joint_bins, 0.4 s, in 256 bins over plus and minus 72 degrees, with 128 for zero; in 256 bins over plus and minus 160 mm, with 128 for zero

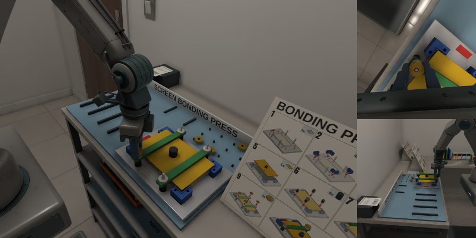R joints -46 45 -76 138 64 50 154, 378 -91 905, 0 1 -100, 78 63 1, 27. Torso joints 528. Base. Camera 121 -455 1323, 62 54 -58, 69 -72 7

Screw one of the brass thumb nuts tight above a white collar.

129 125 130 128 126 126 117 89 128 128 128 128
